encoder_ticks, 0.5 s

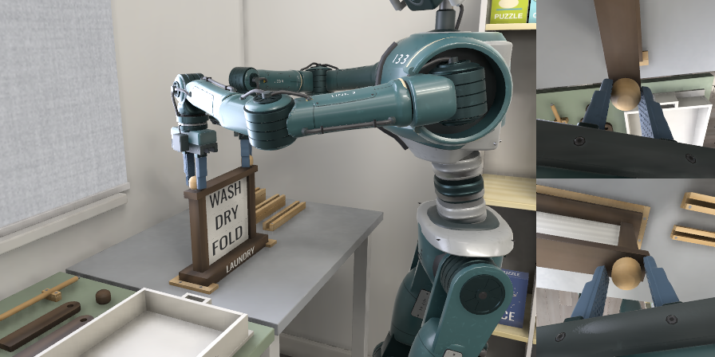R joints 80 42 -78 99 -96 96 -126, 472 -185 243, 0 0 -100, 4 -100 0, 42. L joints 81 8 -75 63 76 -98 -78, 554 29 243, 0 0 -100, -76 65 0, 31. Torso joints 485. Base. Camera 257 1142 560, 12 -96 -26, -99 -12 -2
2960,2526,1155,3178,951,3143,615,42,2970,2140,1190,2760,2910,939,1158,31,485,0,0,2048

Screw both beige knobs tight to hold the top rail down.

2960,2525,1155,3178,951,3144,616,42,2990,2146,1154,2760,2948,960,382,1,485,0,0,2048
